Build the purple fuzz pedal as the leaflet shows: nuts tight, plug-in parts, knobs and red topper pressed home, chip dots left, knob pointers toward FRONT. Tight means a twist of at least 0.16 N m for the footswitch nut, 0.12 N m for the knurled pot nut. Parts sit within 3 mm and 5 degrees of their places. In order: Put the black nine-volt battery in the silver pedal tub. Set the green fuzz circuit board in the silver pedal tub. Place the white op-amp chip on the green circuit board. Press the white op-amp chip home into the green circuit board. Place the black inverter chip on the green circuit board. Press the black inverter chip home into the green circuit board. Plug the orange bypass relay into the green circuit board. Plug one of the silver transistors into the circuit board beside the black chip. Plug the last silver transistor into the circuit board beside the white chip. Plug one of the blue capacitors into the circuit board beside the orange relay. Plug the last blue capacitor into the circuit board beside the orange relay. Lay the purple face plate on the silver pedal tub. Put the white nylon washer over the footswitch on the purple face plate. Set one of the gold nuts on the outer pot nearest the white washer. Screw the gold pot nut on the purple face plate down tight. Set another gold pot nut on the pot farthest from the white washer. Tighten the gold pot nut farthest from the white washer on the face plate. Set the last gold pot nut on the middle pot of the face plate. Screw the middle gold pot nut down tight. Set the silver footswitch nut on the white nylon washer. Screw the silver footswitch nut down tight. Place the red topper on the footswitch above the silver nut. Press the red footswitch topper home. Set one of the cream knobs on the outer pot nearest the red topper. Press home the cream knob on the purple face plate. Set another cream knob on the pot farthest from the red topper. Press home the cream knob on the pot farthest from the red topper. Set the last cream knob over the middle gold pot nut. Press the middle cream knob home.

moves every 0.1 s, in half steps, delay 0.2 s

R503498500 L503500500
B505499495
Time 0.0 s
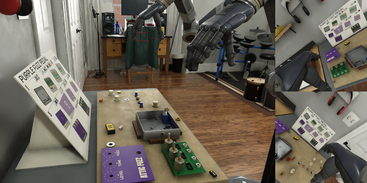C520 R509522478500600500404500471096t515488623i521606624m504606625r487607622l472604602e567519537 L544527378500600500596500529096t515512623i521394624m504394625r487393622l472396602e603543385

B516497484
L499500499 B528494472
B534492465
B533493466
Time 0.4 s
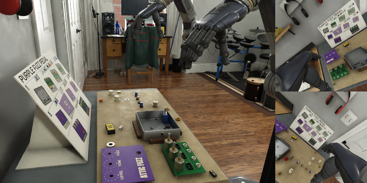C520 R507521482500600500404500474096t515488623i521606624m504606625r487607622l472604602e566519538 L538526381500600500596500526096t515512623i521394624m504394625r487393622l472396602e599543386

B524495476
B510498490
hold
R517490495
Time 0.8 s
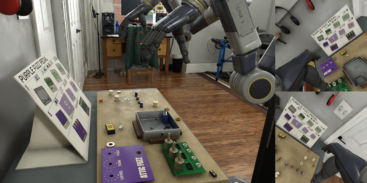C520 R495523494501600500402501482096t515488623i521606624m504606625r487607622l472604602e561519545 L517528390501600500598499518096t515512623i521394624m504394625r487393622l472396602e580543390

hold
hold
hold
hold
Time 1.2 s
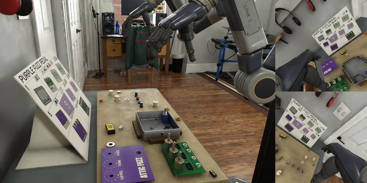C520 R498521493500600500402500482096t515488623i521606624m504606625r487607622l472604602e562519545 L521526389500600500598500518096t515512623i521394624m504394625r487393622l472396602e580543390

hold
hold
hold
R501500499
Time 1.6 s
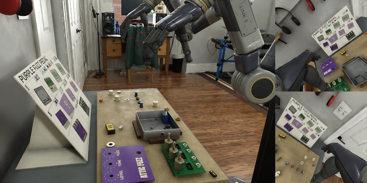C520 R497522493500600500402500482096t515488623i521606624m504606625r487607622l472604602e561519545 L519527390500600500598500518096t515512623i521394624m504394625r487393622l472396602e579543390

R499508499e499508499 L499508499e500508500
R501522499e499522499 L501522499e500522500
R504534499e499536499 L504536499e500536500
R504544499e501544499 L504544499e503544500
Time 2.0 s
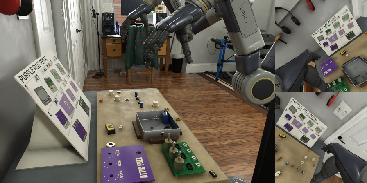C520 R497523493500600500402500482096t515488623i521606624m504606625r487607622l472604602e562520545 L519528390500600500598500518096t515512623i521394624m504394625r487393622l472396602e580544390

R501550499e504548499 L501550499e507546499
R501544499e501544499 L501546499e504544499
R503538500e497540500 L501538499e499540501
R503538500e499540499 L503538500e499540501
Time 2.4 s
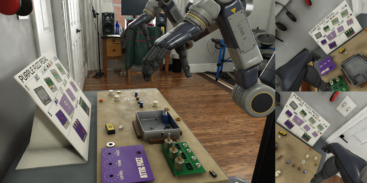C520 R497534493500600500402500482096t515488623i521606624m504606625r487607622l472604602e562529545 L519539390500600500598500518096t515512623i521394624m504394625r487393622l472396602e581553390

R501540499e499540499 L503540500e500540500
R501538499e497538500 L503538497e499540499
R503536497e497538500 L503538497e497540500
R504538499e497540500 L501538499e497540500
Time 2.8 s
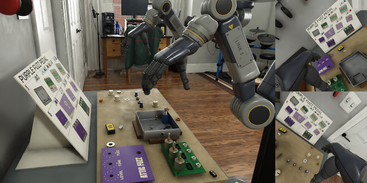C520 R497543493500600500402500482096t515488623i521606624m504606625r487607622l472604602e562539545 L519548390500600500598500518096t515512623i521394624m504394625r487393622l472396602e581562390

R503540500e499542499 L503540500e499540499
R501534499e496538499 L503536500e496538499
R501522499e492526500 L501524499e489528500
L501508499
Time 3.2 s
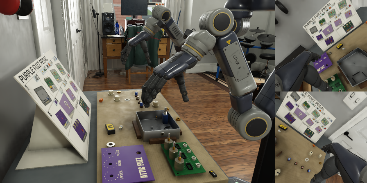C520 R497552493500600500402500482096t515488623i521606624m504606625r487607622l472604602e562548545 L519557390500600500598500518096t515512623i521394624m504394625r487393622l472396602e581571390

hold
hold
hold
hold
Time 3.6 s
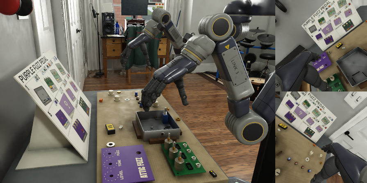C520 R497553493500600500402500482096t515488623i521606624m504606625r487607622l472604602e561551545 L519558390500600500598500518096t515512623i521394624m504394625r487393622l472396602e579575390

hold
Li499500500m500507500r500502500
Li497500500m500533494r500520501l501508504
Li495500500m501555473r501551487l503537506
Lm502549457r502561457l507561486
Li497500500m502525462r502540448l506551460
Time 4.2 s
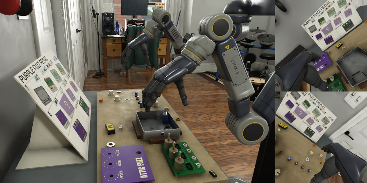C520 R497553493500600500402500482096t515488623i521606624m504606625r487607622l472604602e561551545 L519559390500600500598500518096t515512623i520394624m504407625r488400622l472398603e579575390

Lm501507480r502513465l504524456
Lm500502493r501501488l500503475
Lm500501495l500500492
Lr500499496l500500495
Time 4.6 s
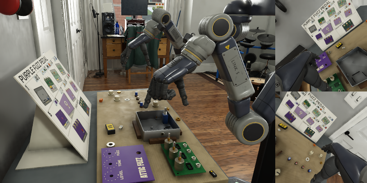C520 R497553493500600500402500482096t515488623i521606624m504606625r487607622l472604602e561551545 L519559390500600500598500518072t515512623i515395624m506456580r490460572l479462571e579575390

Ri499500500m500493500r500499500
Ri497500500m500467494r500480501l501492504 Lr500500498l500500498
Ri495500500m501445473r501448487l503463506 Lr500500499
Rm502451457r502438457l507439486
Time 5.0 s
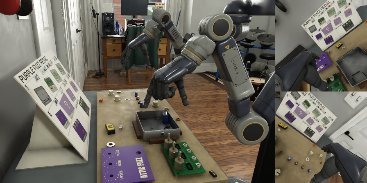C520 R497553493500600500402500482096t515488623i521606624m504604625r487606622l472604602e561551545 L519559390500600500598500518072t515512623i515395624m506457575r490460567l479461560e579575390

Ri497500500m502475462r502461448l506449460
Rm501493480r502488463l504476457
Rm500498493r501499488l500497472
Rm500499495r500500498l500500492
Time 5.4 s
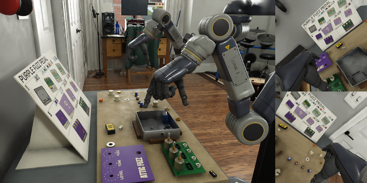C520 R497553493500600500402500482072t515488623i516604624m506545584r489540582l478542588e561551545 L519559390500600500598500518072t515512623i515395624m506457575r490460566l478461560e579575390

Rr500500498l501500498
Rl500500498 L501498499
Rr500500498l500500498 L499492496500502503500
Rr500500498 L496484493500504508500e496496484
